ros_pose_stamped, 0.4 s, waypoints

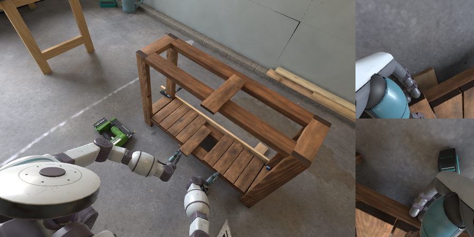R 990 -252 151, 98 -20 -1, -1 -2 -100, 31, tips 22 32 153, 30 83 155, 6 84 154. L 918 67 182, 98 21 2, -1 -6 100, 30, tips 22 -33 153, 30 -83 154, 6 -84 154. Base. Camera 337 -342 1585, 47 36 -80, 67 -74 6
right_pose: {position: {x: 0.9902, y: -0.2517, z: 0.1507}, orientation: {x: -0.453, y: 0.545, z: -0.551, w: 0.441}}
right_gripper: {position: 0.0308}
right_thumb: {thumb_x: 0.0216, thumb_y: 0.0324, thumb_z: 0.1528}
right_index: {index_x: 0.0296, index_y: 0.0832, index_z: 0.1547}
right_middle: {middle_x: 0.0061, middle_y: 0.0839, middle_z: 0.1541}
left_pose: {position: {x: 0.9180, y: 0.0665, z: 0.1820}, orientation: {x: 0.456, y: 0.532, z: 0.567, w: 0.433}}
left_gripper: {position: 0.0300}
left_thumb: {thumb_x: 0.0215, thumb_y: -0.0329, thumb_z: 0.1531}
left_index: {index_x: 0.0302, index_y: -0.0829, index_z: 0.1542}
left_middle: {middle_x: 0.0055, middle_y: -0.0837, middle_z: 0.1543}
base: {forward: 0.0000, left: 0.0000, turn_left: 0.000}

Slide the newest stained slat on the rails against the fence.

right_pose: {position: {x: 0.9911, y: -0.2519, z: 0.1508}, orientation: {x: -0.452, y: 0.545, z: -0.552, w: 0.441}}
right_gripper: {position: 0.0316}
right_thumb: {thumb_x: 0.0221, thumb_y: 0.0320, thumb_z: 0.1529}
right_index: {index_x: 0.0296, index_y: 0.0831, index_z: 0.1546}
right_middle: {middle_x: 0.0051, middle_y: 0.0857, middle_z: 0.1550}
left_pose: {position: {x: 0.9381, y: 0.0670, z: 0.1814}, orientation: {x: 0.460, y: 0.528, z: 0.571, w: 0.429}}
left_gripper: {position: 0.0298}
left_thumb: {thumb_x: 0.0214, thumb_y: -0.0330, thumb_z: 0.1531}
left_index: {index_x: 0.0302, index_y: -0.0828, index_z: 0.1542}
left_middle: {middle_x: 0.0055, middle_y: -0.0836, middle_z: 0.1542}
base: {forward: 0.0001, left: 0.0000, turn_left: 0.000}
